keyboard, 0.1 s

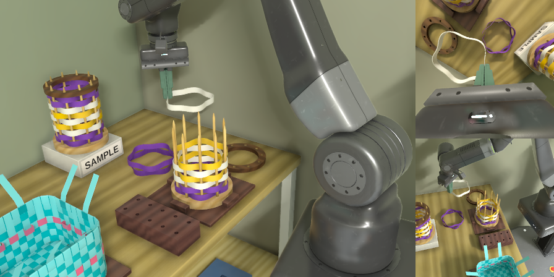R -116 443 1072, 0 100 0, -99 0 -13, 0. Camera 613, -2 47 88, 100 4 0

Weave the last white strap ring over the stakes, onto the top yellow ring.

> d4 r13 s17 e3
